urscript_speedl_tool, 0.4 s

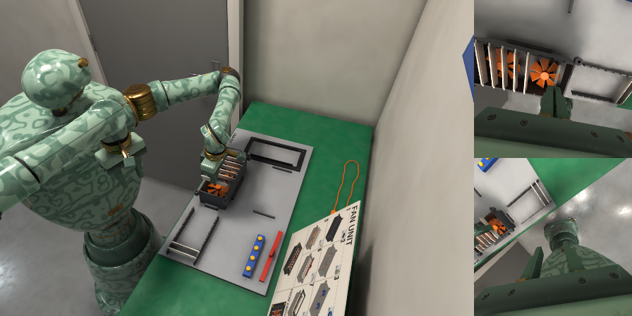R -289 625 547, 1 100 0, -68 1 -73, 40. L -83 795 690, -8 100 2, -37 -1 -93, 2. Camera 918, 0 71 71, 100 1 0

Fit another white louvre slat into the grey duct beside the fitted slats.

speedl(in_tool([0.000, 0.000, 0.000, 0.00, 0.00, 0.00]), a=5) # right
rq_move(163) # right
speedl(in_tool([0.003, -0.074, 0.026, 0.00, -0.01, 0.00]), a=5) # left
rq_move(254) # left
